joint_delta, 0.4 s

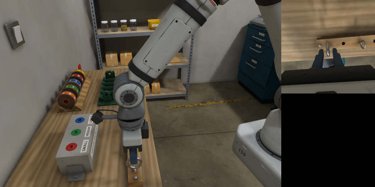R joints 10 27 115 0 38 0, 526 -80 93, 0 0 -100, -17 -98 0, 24. Torso joints 532. Base. Camera 588 312 535, -20 -84 -50, -97 25 -4

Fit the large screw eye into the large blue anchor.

R500510504500485500500 B500500500
